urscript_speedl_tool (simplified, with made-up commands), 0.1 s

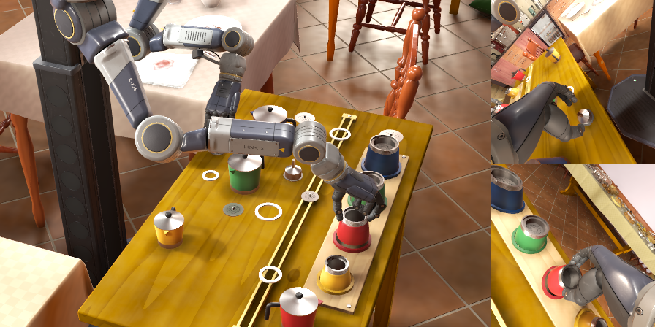R 239 1074 1297, -1 100 0, 100 1 9, 48, tips 14 15 124, 24 78 125, 7 79 125, -10 43 56, -22 42 51. L -72 1100 1663, 0 100 -1, 33 1 94, 48, tips 15 -16 124, 24 -78 125, 6 -79 125, -10 -40 66, -21 -39 60. Base. Camera 1159, 0 59 81, 100 0 0

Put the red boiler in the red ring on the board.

right: speedl(in_tool([0.007, 0.009, 0.010, 0.23, -0.05, 0.00]), a=5)
right: rq_move(166)
right: set_thumb([0.000, 0.000, 0.000])
right: set_index([0.000, 0.000, 0.000])
right: set_middle([0.000, 0.000, 0.000])
right: set_ring([0.000, 0.000, 0.000])
right: set_little([0.000, 0.000, 0.000])
left: speedl(in_tool([0.000, 0.000, 0.000, 0.00, 0.00, 0.00]), a=5)
left: rq_move(128)
left: set_thumb([0.000, 0.000, 0.000])
left: set_index([0.000, 0.000, 0.000])
left: set_middle([0.000, 0.000, 0.000])
left: set_ring([0.000, 0.000, 0.000])
left: set_little([0.000, 0.000, 0.000])
set_base([0.000, 0.000, 0.00])
